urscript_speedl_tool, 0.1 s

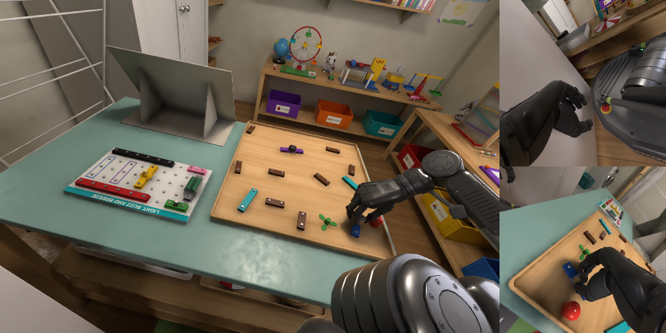R 375 454 336, 0 100 0, -100 0 2, 17, tips 15 30 124, 24 62 125, 7 62 125, -10 40 63, -21 39 57. L -139 806 -314, 8 99 15, 21 13 -97, 31, tips 15 -23 124, 21 -70 126, 4 -70 125, -12 -71 122, -28 -73 109. Base. Head -45 34. Camera 1246, 9 66 74, 99 -14 0

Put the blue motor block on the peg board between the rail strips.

speedl(in_tool([0.000, 0.007, -0.059, 0.00, 0.00, 0.00]), a=5) # right
rq_move(252) # right
set_thumb([0.002, 0.012, -0.003]) # right
set_index([0.000, 0.000, 0.000]) # right
set_middle([-0.002, -0.009, 0.000]) # right
set_ring([0.000, 0.000, 0.000]) # right
set_little([0.000, 0.000, 0.000]) # right
speedl(in_tool([0.000, 0.000, 0.000, 0.00, 0.00, 0.00]), a=5) # left
rq_move(173) # left
set_thumb([0.000, 0.000, 0.000]) # left
set_index([0.000, 0.000, 0.000]) # left
set_middle([0.000, 0.000, 0.000]) # left
set_ring([0.000, 0.000, 0.000]) # left
set_little([0.000, 0.000, 0.000]) # left
set_base([0.000, 0.000, 0.00])
set_head([0.00, 0.00])
